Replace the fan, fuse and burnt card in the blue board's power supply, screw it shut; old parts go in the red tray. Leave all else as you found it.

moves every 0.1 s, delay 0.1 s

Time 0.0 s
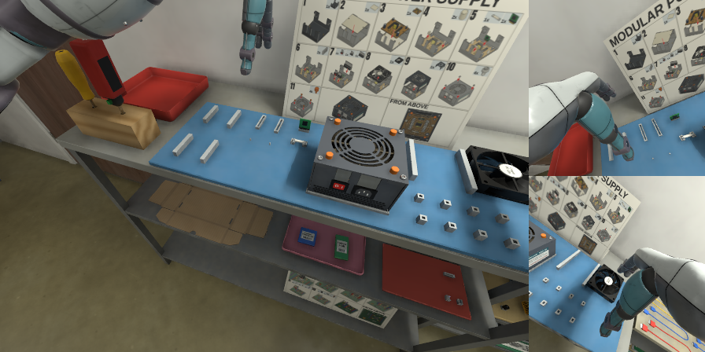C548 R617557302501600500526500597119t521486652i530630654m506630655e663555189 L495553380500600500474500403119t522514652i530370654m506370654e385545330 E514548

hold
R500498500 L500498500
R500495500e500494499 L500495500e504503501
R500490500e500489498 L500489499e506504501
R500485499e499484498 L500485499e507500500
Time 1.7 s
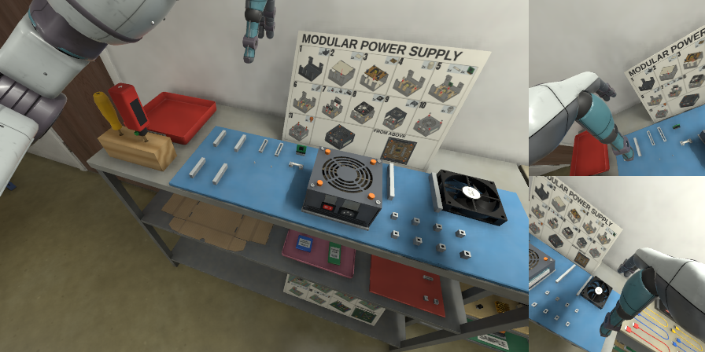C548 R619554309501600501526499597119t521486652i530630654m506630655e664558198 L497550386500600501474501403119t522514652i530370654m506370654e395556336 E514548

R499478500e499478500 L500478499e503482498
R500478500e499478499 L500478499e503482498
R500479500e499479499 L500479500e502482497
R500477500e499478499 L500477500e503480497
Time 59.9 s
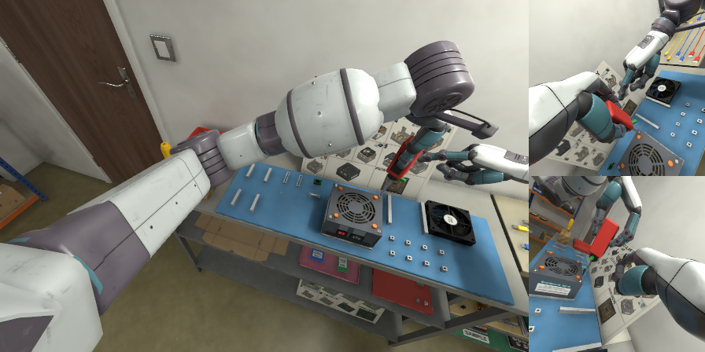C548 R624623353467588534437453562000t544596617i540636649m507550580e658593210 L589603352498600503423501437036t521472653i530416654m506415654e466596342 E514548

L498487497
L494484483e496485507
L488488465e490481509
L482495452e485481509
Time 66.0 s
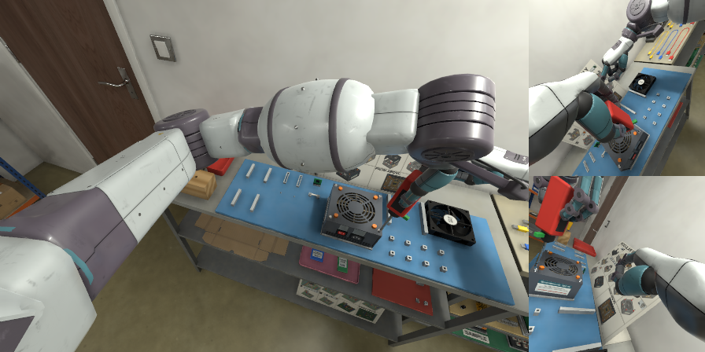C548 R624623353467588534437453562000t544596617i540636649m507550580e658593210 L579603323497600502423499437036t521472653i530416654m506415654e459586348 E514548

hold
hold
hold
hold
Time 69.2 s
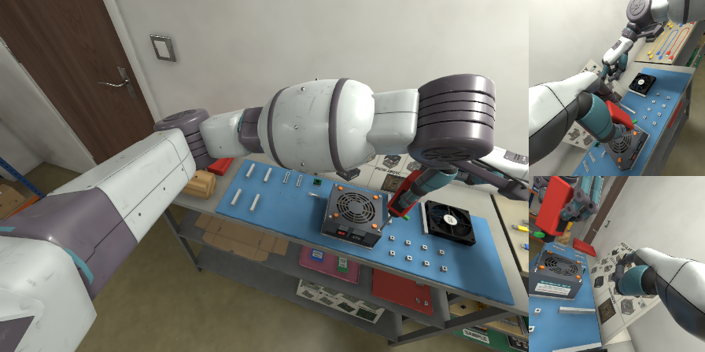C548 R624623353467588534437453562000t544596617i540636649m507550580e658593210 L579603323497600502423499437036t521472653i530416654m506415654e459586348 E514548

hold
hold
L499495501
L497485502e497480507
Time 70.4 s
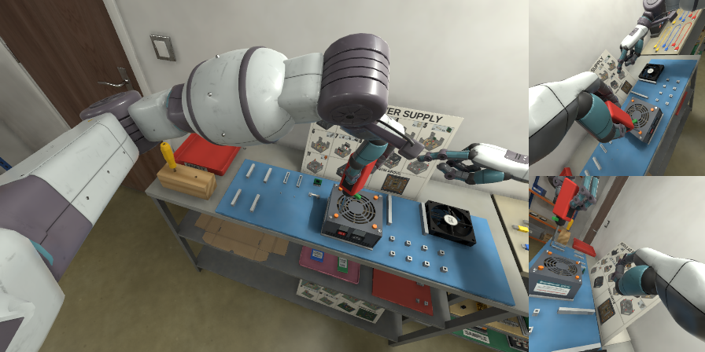C548 R624623353467588534437453562000t544596617i540636649m507550580e658593209 L548596334498600503420500440036t521472653i530416654m506415655e427577349 E514548

L444499520e438505480
R498501500 L444499521500502501500e437499477
R490503499498498498500 L444499521500502501500e436493474
R482505497497496496500 L444499519e437491471
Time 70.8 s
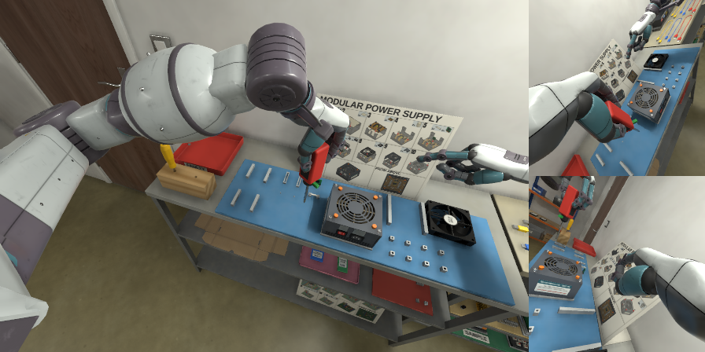C548 R624623353467588534437453562000t544596617i540636649m507550580e658593209 L526596343498600503419500442036t521472653i530416654m506415655e401579341 E514548

R475506496496494494500 L443500518499502500500e438490467
R471507496496493493500 L443501516499503500500e440489463
R467507496496493493500 L443501515500503500500e443486459
R464507495495492492500 L443501513500503501500e445483457
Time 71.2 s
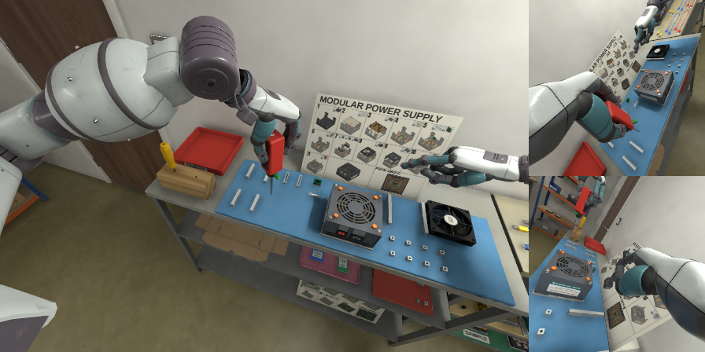C548 R612626351473593525427463558000t544596617i540636649m507550580e658592214 L500596351498600503416500445036t521472653i530416654m506415655e369573324 E514548

R462509494495492492500 L442502511500504501500
R462509495495491492500 L441503510499504500500
R462508495495491492500 L441502510499504500500
R462508495494491492500 L441502509500504500500
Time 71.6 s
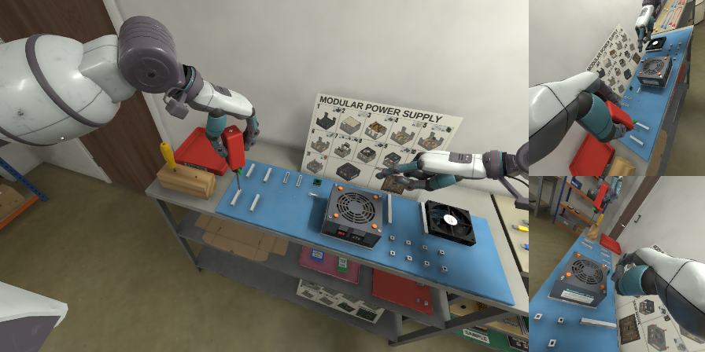C548 R596630348481597516417476551000t544596617i540636649m507550580e656594222 L476597355498600502413499450036t521472653i530416654m506415655e349565304 E514548

R462509495494492492500 L442502509500504500500
R462509495495492492500 L442503509500504501500
R465507495495492493500 L443503510500504501500
R468507495496493493500 L446503512499504500500
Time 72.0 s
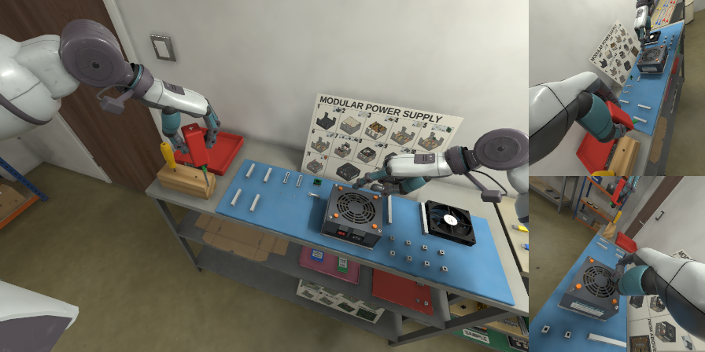C548 R581634346491599507410489542000t544596617i540636649m507550580e653597233 L452598359498600503410499455036t521472653i530416654m506415655e336554285 E514548

R473506496496494494500 L457505519499503500500
R476506497497495495500 L470507527500502500500
R481505498497496496500 L486510535
R486504499498496497500 L498511539500501501500
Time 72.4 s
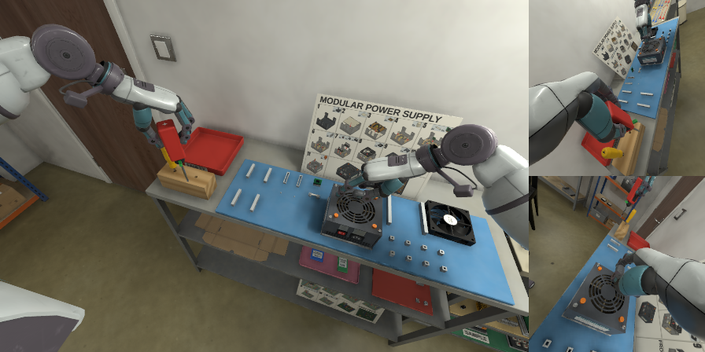C548 R572636345499600502407498536000t544596617i540636649m507550580e650600241 L438601370498600503409500459036t521472653i530416654m506415655e335552281 E514548

R492502500 L505510533e513518527
L506506524
L504501512
R500499498500500500500 L502499503
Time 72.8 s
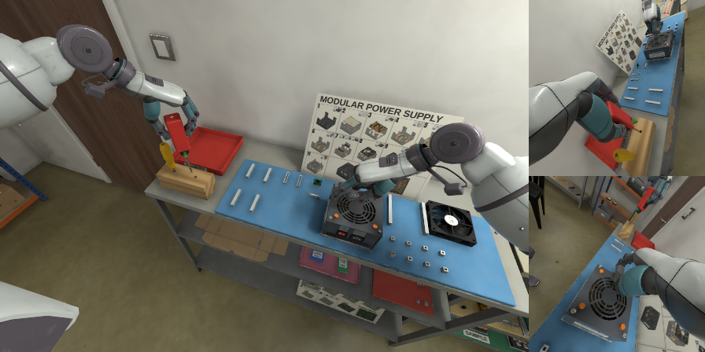C548 R569636344500600501406500534000t544596617i540636649m507550580e648600242 L440604380498600502409499459036t521472653i530416654m506415655e339558289 E514548

Re501496500 L500499499
hold
hold
hold
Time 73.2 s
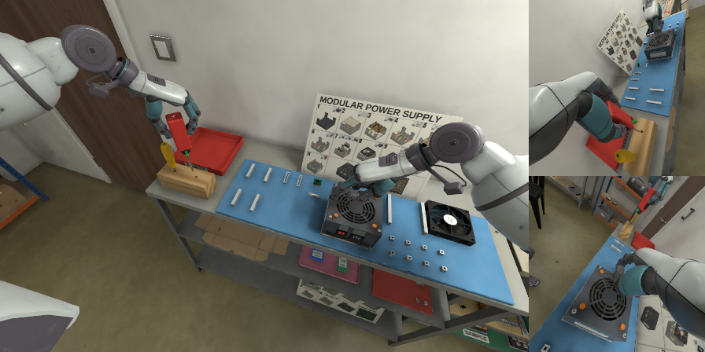C548 R570637345500600501406500534000t544596617i540636649m507550580e649599243 L440605380498600503409499459036t521472653i530416654m506415655e339558290 E514548

hold
Rt500497503i499501499m500500501
Rt501474525i497508496m500503518
Rt496427539i494515490m499526548
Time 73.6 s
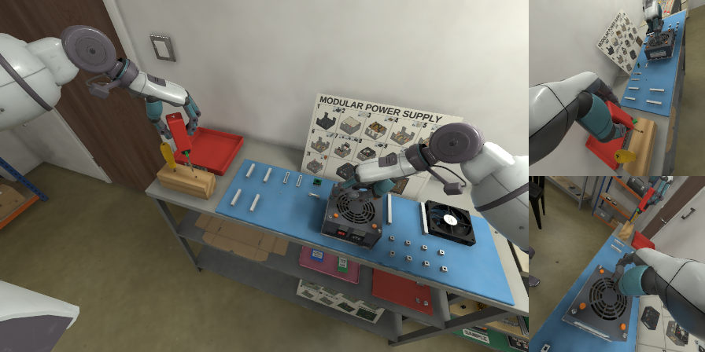C548 R570637345500600501406500534000t545590625i539639648m507550585e649599243 L440605380498600503409499459036t521472653i530416654m506415655e339558290 E514548

Rt483385520i492514488m499572556
Rt479394493i493514487m498600532
Rt483434479i496511490m499578505
Rt494469480
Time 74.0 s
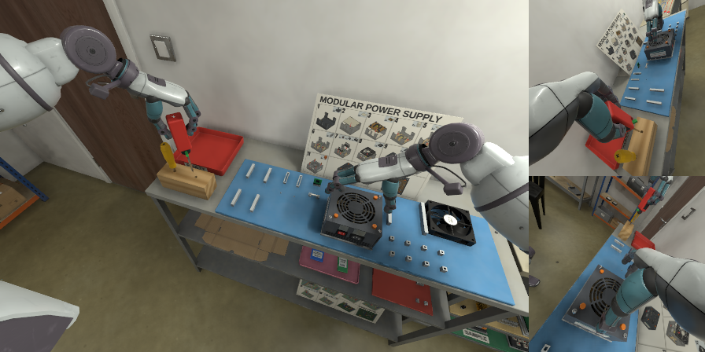C548 R570637345500600501406500534119t525468642i530657633m506645639e649599243 L440605380498600503409499459036t521472653i530416654m506415655e339558290 E514548

Rt499488490m500516493
Rt500493495
hold
Rt498506502i500498501m500499501
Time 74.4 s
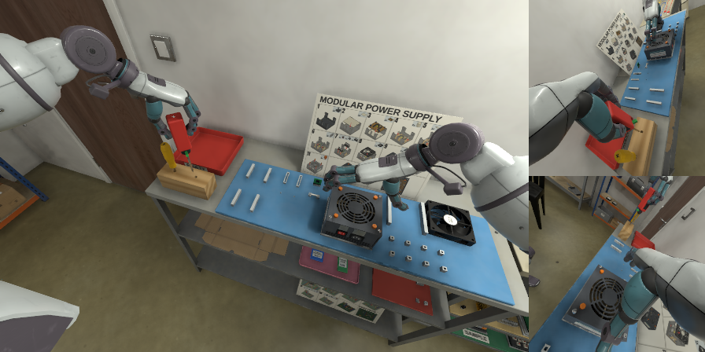C548 R570637345500600501406500534119t523455632i530660630m505660632e649599243 L440605380498600503409499459036t521472653i530416654m506415655e339558290 E514548

R500508500t498506502i500495505m500495505 L501504500
R500518500m500495505 L503511500
R500526500t500504505i500495505m500495505 L503514500t501472492m500512496
R500527501t500503505i500494505m500495504 L502512500500500500500
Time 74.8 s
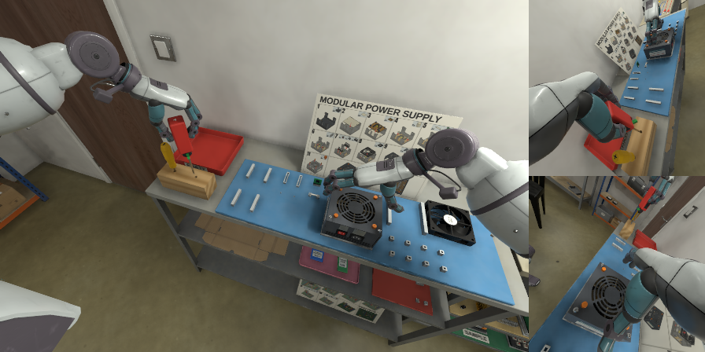C548 R570643345500600500406500534119t522462635i530655636m505655637e648602242 L441609380497600503409499459036t521472653i530416654m506415655e339559290 E514548

R500524501t500503504i500496504 L501510500
R500519500t500502500i500498502m500498501 L500510499
R500510500t500499498 L500506500
Rt500500501i500499500
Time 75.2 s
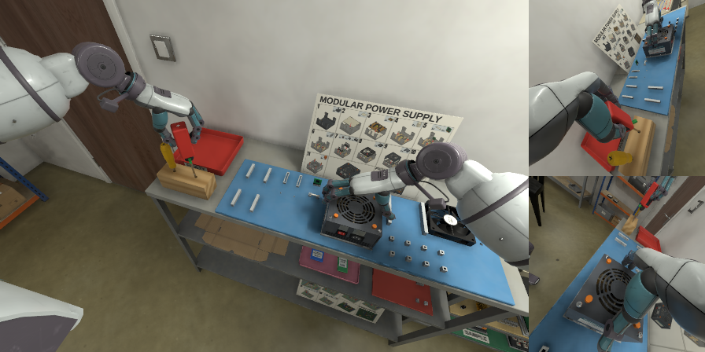C548 R570651345500600500406500534119t522464638i530651639m505651640e647605241 L441613380497600502409499459036t520472653i530416654m505415655e339560290 E514548

Rt500502501i500497501m500499500
Rt500505503i500495503m500498501
Rt500498498i500501500m500501500
R500501499t500501501i500499502m500498503 L500502499500503500500
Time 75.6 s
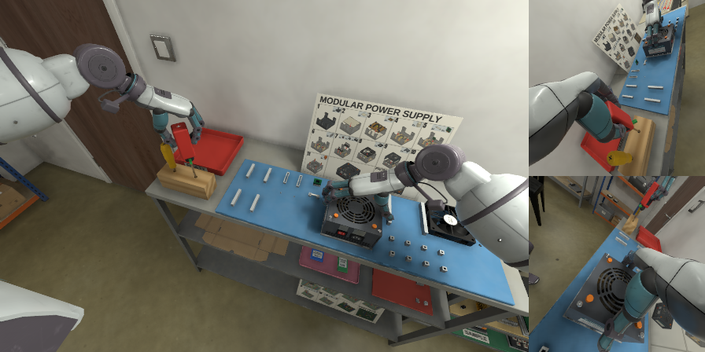C548 R570651345500600501406500534119t522467639i530648641m506650640e647605241 L441613380497600503409499459036t520472653i530416654m505415655e339560290 E514548

R499502500t500504503i500496504m500494506 L499505499500508500500
R499503500t500509507i500491507m500490508 L499509499500513500500
R499503500i500499500m500489507 L499512500500517500500
R500503500t499496498i500498501m500495503 L499514499500519500500
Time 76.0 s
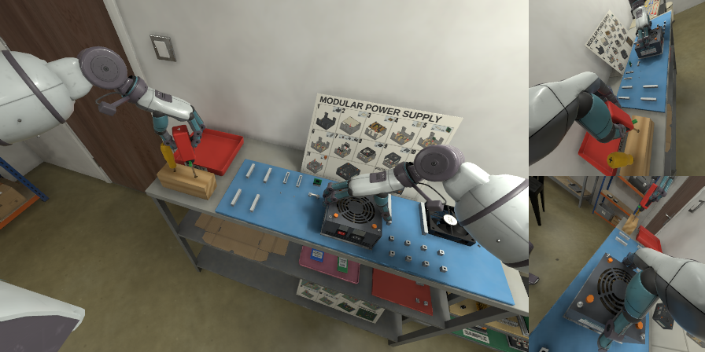C548 R569651345500600501406500534119t522470643i530646644m505643647e647605241 L441617380498600503403499475036t520472653i530416654m505415655e341562292 E514548

Rt500502500i500491503m500498499 L499514500500520500500
Rt500513505i500484506m500495499 L499513500500519500500
Rt501524510i499481507m500493501 L499513499499519501500
Rm500493501 L500512499499518501500
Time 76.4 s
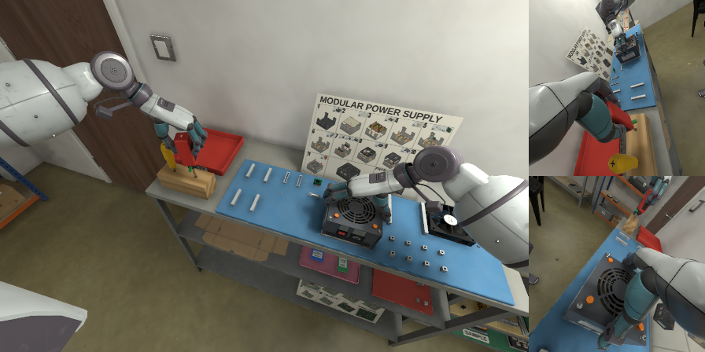C548 R569652345500600501406500534119t522471643i530642645m506641647e647605241 L440622380499600504400499499036t520472653i530416654m505415655e343566295 E514548

Rt500524508i499481508m500490504 L500511499500516501500
Rm500489503 L500509500500513500500
Ri500479508 L500506499500509500500
Rt500520506 L500502500500505500500
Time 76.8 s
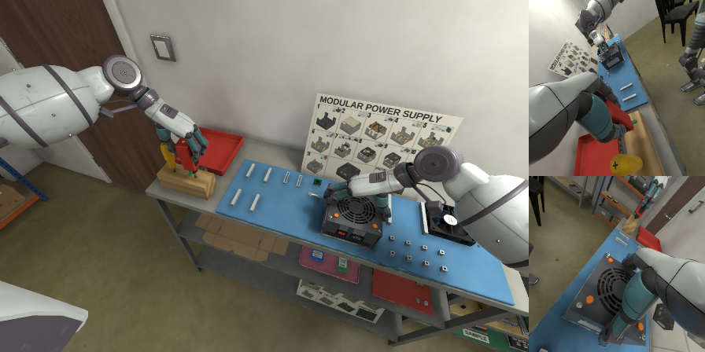C548 R569652345499600501406499534119t522474645i530643646m505641648e646605241 L440627380500600504402499520036t520472653i530416654m505415655e347570299 E514548

L500500500500502501500
hold
hold
hold
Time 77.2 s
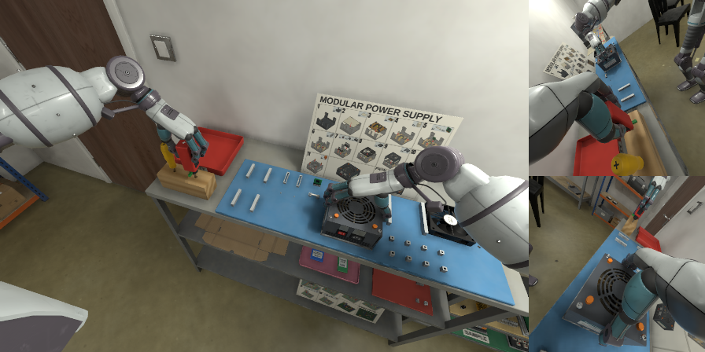C548 R569652345498600501406498534119t521475645i530642646m505640648e646605240 L440627380499600504403498523036t520472653i530416654m505415655e348571300 E514548

R501498500 L500500499t501483496i500511497m501508497
R501495500 Lt500497500i500502500m500501500
R501492500 L500499500t500501500i500499500m500499500
R501490499
R502492500 Li500499500m500499500
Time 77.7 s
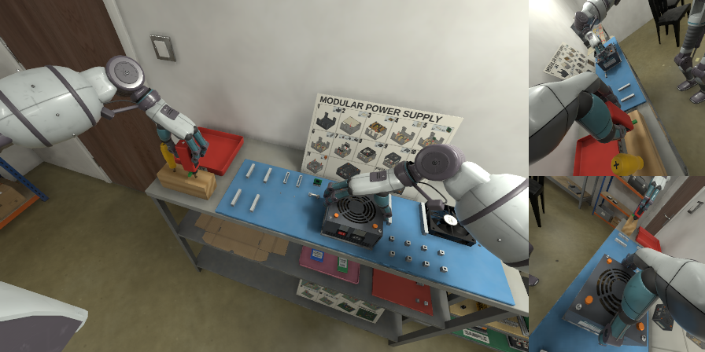C548 R569650345499600501406499534119t522475645i531642646m505640648e647605241 L440627380499600504403498523040t520474653i530414654m505413655e348571300 E514548

R502496500 Lt500500499i500499500m500499500
L501500499t500503500i500496500m500496500
L501497499t501507500i500491500m500490499e499496501
L500485499t501507500i500491500e499493501
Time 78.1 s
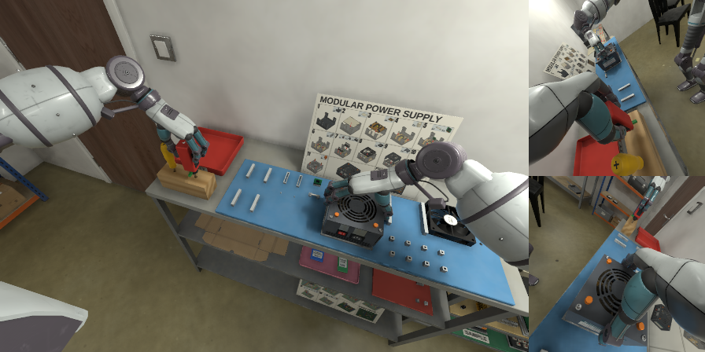C548 R569649345499600501406499534119t522475645i531642646m505640648e647604241 L440627379499600504403499523047t520477653i530409655m505409655e348571300 E514548

L500471500t501504500m500495500e499491502
L500459500t500501500i500498500e500489503
L500457499e500490504
Rt501520506i498479506m501490502 L501461500t500499500e501491504
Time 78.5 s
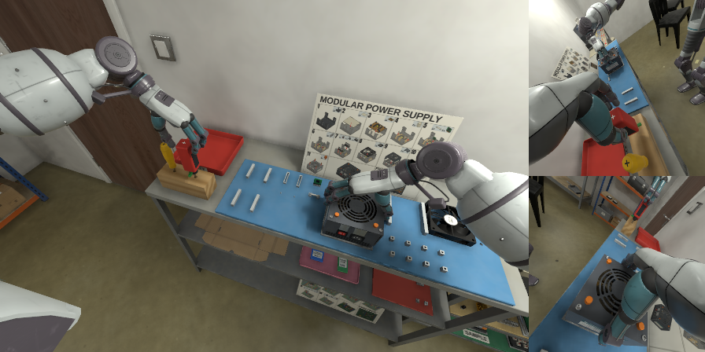C548 R569649345499600501406499534119t522475645i531642646m505640648e647604241 L440612379499600504403498523057t521481653i530404655m505403655e347567301 E514548

L501473500
L501486500
hold
L500500499
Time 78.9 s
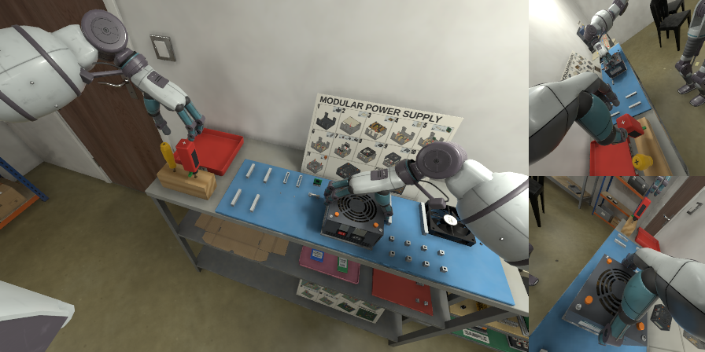C548 R569649345499600501406499534119t522475645i530642646m506640648e647604241 L440605380499600504403498523056t521480653i530404655m505404655e347565302 E514548

hold
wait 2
Lt500502501i500496500m500499500
Lt500517501i500480497m500489499
Lt499538496i500457489m500467494
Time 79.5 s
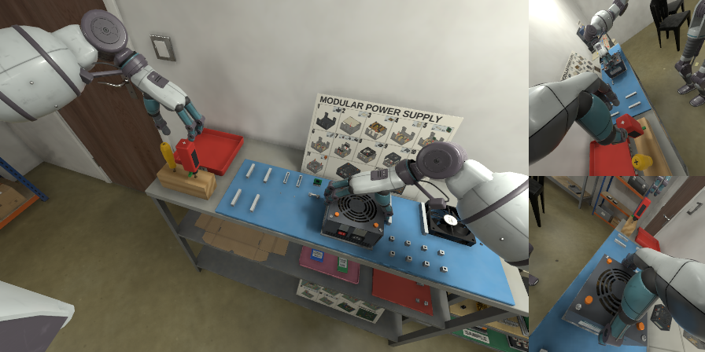C548 R569649345499600501406499534119t522475645i530642646m506640648e647604241 L440605379499600504403498523059t521482653i530401655m505403655e347565302 E514548

Lt499552484i500450481m500449484
Lt501545477i500459479m500453480
Lt498526482m501473485
Lt501510491m501486491
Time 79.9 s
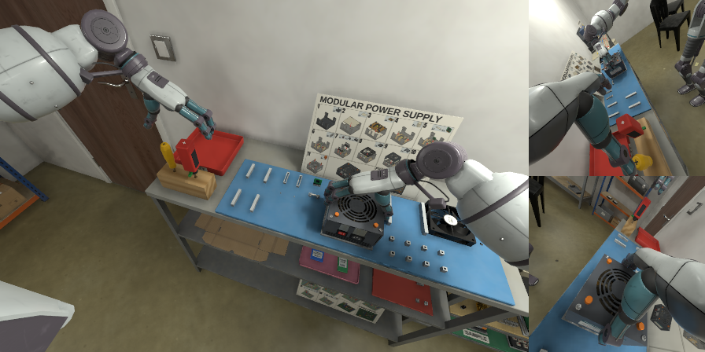C548 R569649345499600501406499534119t522475645i530642646m506640648e647604241 L440605379499600504403499523119t521539637i530345634m505348638e347565302 E514548

Lt501503496i500497498m500494496
hold
R501493500 L505499505t500493506i500503503m500504504
R501483500 L514499515t500488510i500507507m500508508
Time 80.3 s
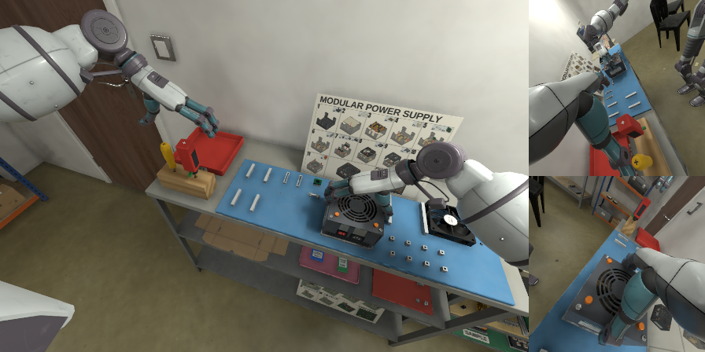C548 R569649345499600501406499534119t522475645i530642646m506640648e647604241 L440605379499600504403498523119t522544630i530340630m506340632e347565302 E514548

R501468501499500500500 L525498526t500489509i500510509m500511510
R501456501498500502500 L534498536t500490507i500511510m500511510
R505451500497500502500t499519506 L539498539t500492506i500511509m500511509
R512454496497500502500e510479503 L540499536500500500500t500494504i500508506m500506504e540508539
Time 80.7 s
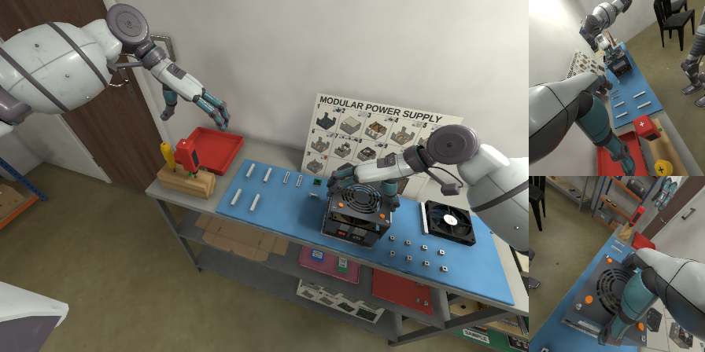C548 R569633345497600499406498533119t523475645i530641646m506640648e648600244 L453604393500600503403499523119t521529643i530354643m506355646e361571317 E514548

R525465490498500502500 L540501528t500496502i500505504m500505503e536505533
R539480482 L541503518501501500500t500497501i500504502e532505526
R549494477 L542507506t500504499m500503501
R554498476 L542508495501502500500t500497500i500509504m500506501
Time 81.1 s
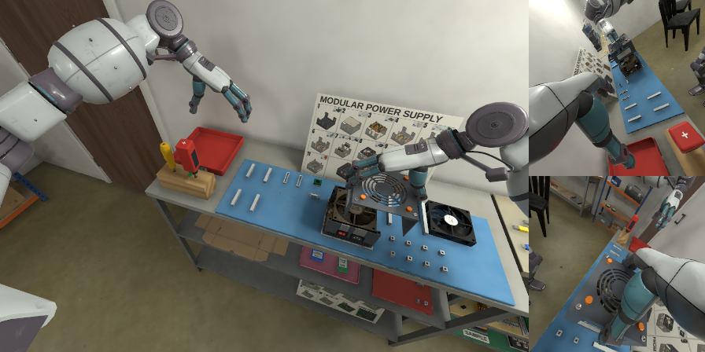C548 R580624340496600497406497533119t522475645i530641646m506640648e653593239 L467606401500600502403499524119t521524646i530360647m506359649e372573326 E514548

R554499476 L542512485500503500500t500502498i500500501m500501500
R553500477 L541516477500503500500t500498501m500499500
R552501476 L541518471500503500500t500494502i500501500m500500501e511510504
R551504475 L542518467499503500500t500501500i500499499m500499500e511510504
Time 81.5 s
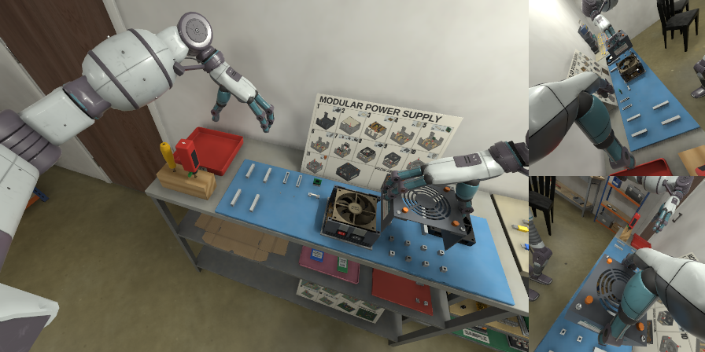C548 R605624329495600498406496533119t522475645i530641646m506640648e661583218 L486612393499600502404498528119t521523646i530362649m506361649e381578331 E514548

R550508473 L543517466499503499500t500501499i500500499e513512505
R547513471 L543519466499503499500t500503499i500497499e515514505
R546516469 L543518467499503500500
R544518468 L543516469499502500500
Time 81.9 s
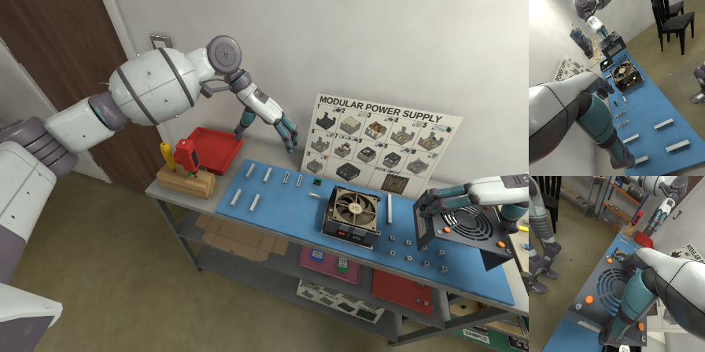C548 R624629317495600498406496533119t522475645i530641646m506640648e664573203 L504619379499600501405499532119t521524646i530360648m506361649e387583333 E514548

R540524470 L544517469499502499500
R533529474 L546516470500502499500
R523534482499500499500 L547515471500502499500
R511537491e499504499 L547515473e531511510
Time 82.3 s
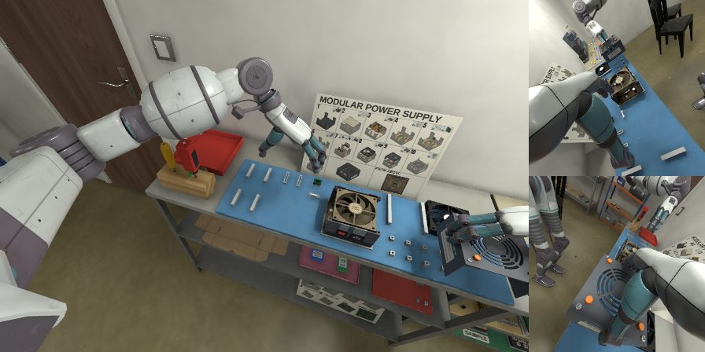C548 R638641306495600497406497533119t522475645i530641646m506640648e665567194 L523626366499600501406499534119t522524646i530360648m506360649e398590337 E514548

R503534498e499509504 L548514474e533510510
R500524501 L549513475500501500500e536510509
R500515501 L550512475e539511508
R499510500 L550512475e539511507
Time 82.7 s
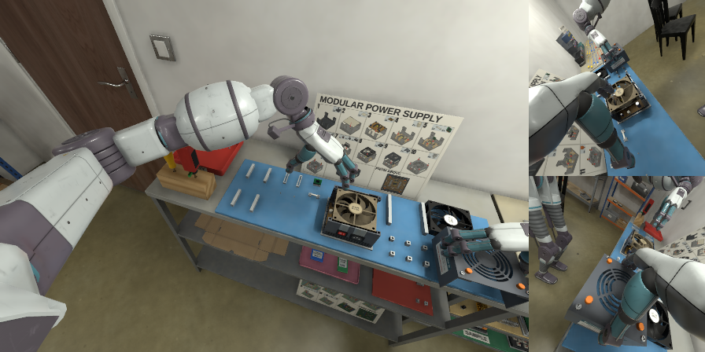C548 R639651305496600497406497533119t522475645i530641646m506640648e664570195 L540631357499600500406499535119t522524646i530360648m506360649e409593339 E514548

R499508499 L547512476500500499500
L544510479
L536509483
L527508487
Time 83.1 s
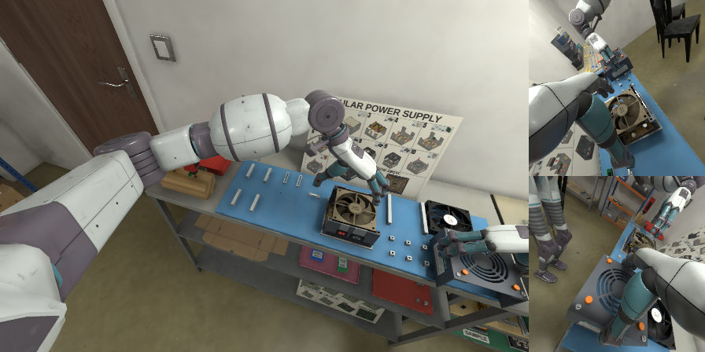C548 R639653305496600497406497533119t522475645i530641646m506640648e664571196 L560636347499600500407499536119t522524646i530360648m506360649e429598342 E514548

L517504492
hold
hold
hold
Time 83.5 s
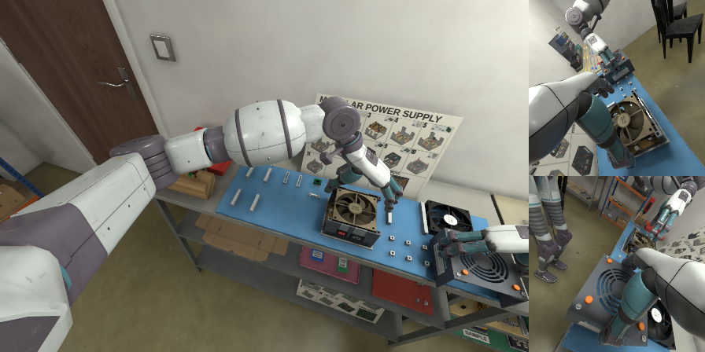C548 R639653305496600497406497533119t522475645i530641646m506640648e664571196 L565637344499600500407499535119t522524646i530360648m506360649e432599342 E514548

L500500500
R500499500
hold
hold
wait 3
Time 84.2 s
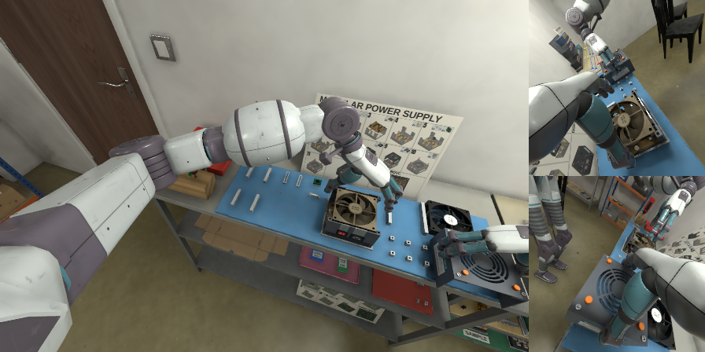C548 R639653305496600497406497533119t522475645i530641646m506640648e664571196 L565637344500600500407500535119t522524646i530360648m506360649e432599342 E514548

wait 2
R500500500t500515506i499486505m501493501 L502505499503499498500
Rt500504502i500496502m500498501 L503511499506499495500
Rt500500499i500501500m500501500 L503516498507499494500
Rt497500499i500500499m500501499 L503517498507499494500
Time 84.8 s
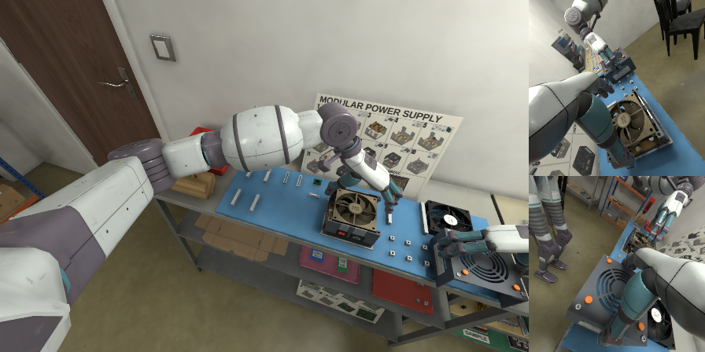C548 R639653305497600497406498533119t522473645i530643646m506641648e664571196 L566640344504600505406502535119t521524646i530360648m506360649e431600341 E514548

Ri500500499 L503519499505499496500
Rt498499500m500500499 L502520500503500497500
Rt500497498i500502498m500503497 L501520501
R500498500t499492495i499506494m500507493 L500518500t500498501i500503501m500501501
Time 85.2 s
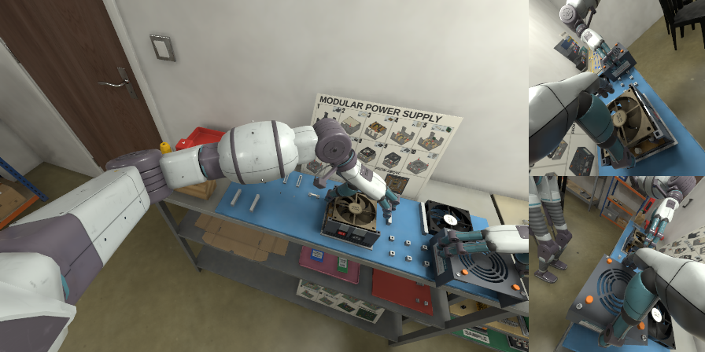C548 R639653305496600497406498534119t522472643i530645644m506643646e664571196 L567648344509599511406505534119t521524646i530360648m506360649e428607337 E514548

R500490500t499491494i499508493m500509492 L500510500t500495503i500506503m500505503
R500481500500500501500t499493495i500505497m500506496 Lt500492505i500509505m500508505
R500472500t500499499i500501500 Lt500490505i500510505m500510504
R500469500m500500501 Lt500489505i500510504m500511503
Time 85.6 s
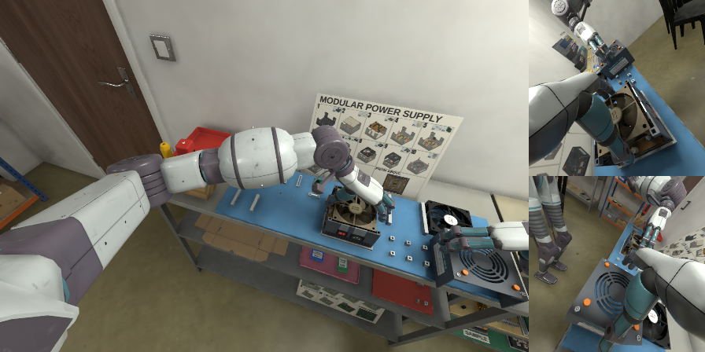C548 R639646305496600497406497534119t521462637i530652639m505652640e664568195 L567651344509599511406505534119t521517650i530369652m506368653e428608336 E514548

R500472500 Lt500490503i500510502m500511501
R500480500t500501501 Lt500502500i500496499m500510501
R500490500 Lt501496501i500505501m500501500
Lt501488504i500509503m500502501
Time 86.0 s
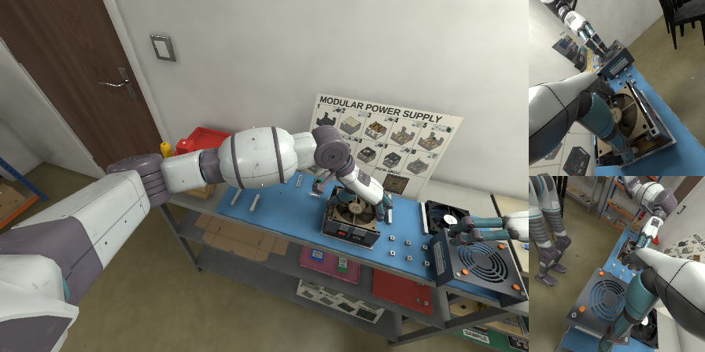C548 R639637305496600497406497534119t521464639i530651639m505651640e665564194 L567651344509599511406504534119t521517650i530371653m506375654e428608337 E514548

Rt501501501 Lt501480505i500514503m500503500
R500500501 Lt500479506i500513503m500505501
hold
L500501500m500506501
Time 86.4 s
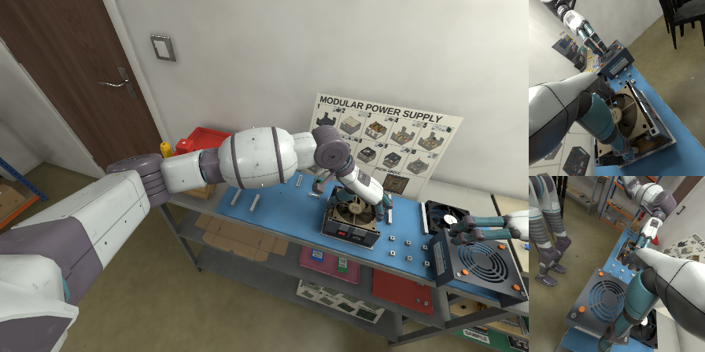C548 R639637305495600497406497534119t522465639i530651639m505651640e665565194 L567651344509599511406505534119t521514652i530373654m506374655e428608337 E514548

Lm500506500
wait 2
R500500500t500502501i499497503m500491503
Rt500508506i496491508m500455503
Rt500514510i494485511m501419481
Rt501517510i493487508m503422458
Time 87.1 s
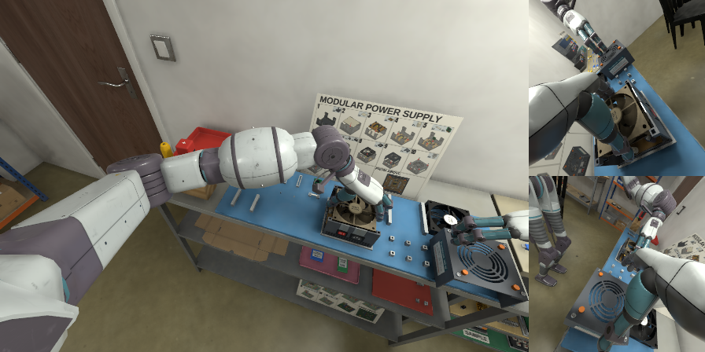C548 R639637305495600497406497534119t521470643i527646644m505620644e665565194 L567651344509599511406504534119t521514652i530373654m506375655e428608337 E514548

Rt501514506i496486506m503453454
Rt500508503
hold
Rm500499496
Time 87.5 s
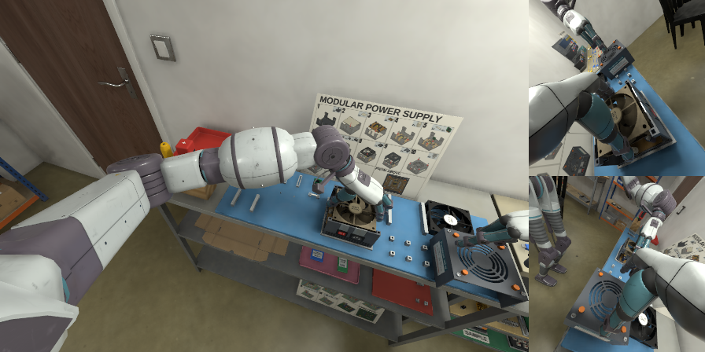C548 R639637305495600497406497534086t522486652i522630652m508555596e665564194 L567651344509599511406504534119t521514652i530373654m506375655e428608337 E514548

hold
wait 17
Lt502481504
hold
Rt499508501i499489502 L500498500
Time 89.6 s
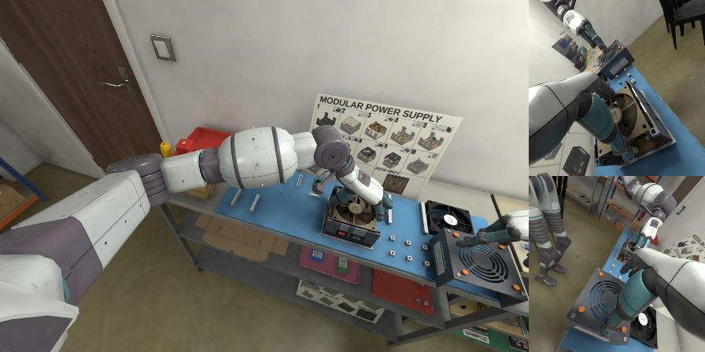C548 R639637305495600497406497534086t522486652i522629652m508555594e665565194 L567651344509599511406504534119t521513652i530373654m506375655e428608337 E514548

Rt499511501i499486502 L500489500
Rt500513501i500485502 L500479500
Rt500511500i500489500 L500472500
Rt500511500i500489500 L494473502t499483504i499513503
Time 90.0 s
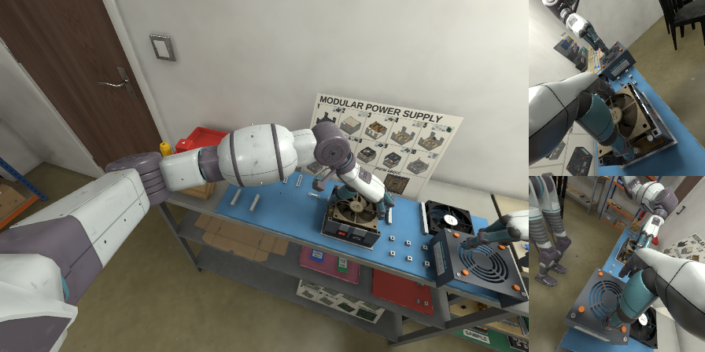C548 R639637305495600497406497534065t521499653i521614655m508555594e665564193 L567645344509599511406505534118t522512652i530373654m506375655e428605338 E514548

Rt500510500i500489500 L480478508
Rt500511500i500489500 L464485515e468486501
Rt500511500i500489500 L452492521500499501500
Rt500511500i500490500 L446497523
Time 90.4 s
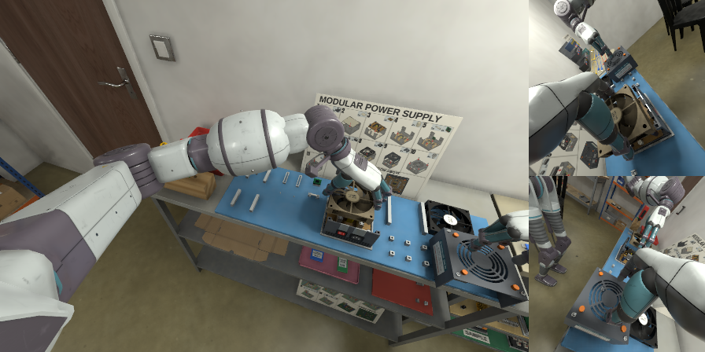C548 R639637305495600497406497534045t521512653i521599655m508555594e664564194 L557637348509599512406505534119t522513652i529373654m506375655e416600338 E514548

Rt500510500i501490500 L445500523
Rt500510500i501489500 L446500524
Rt500509500i501489500 L448500526
Rt500509500i500496500 L449502528499500501500e464488488
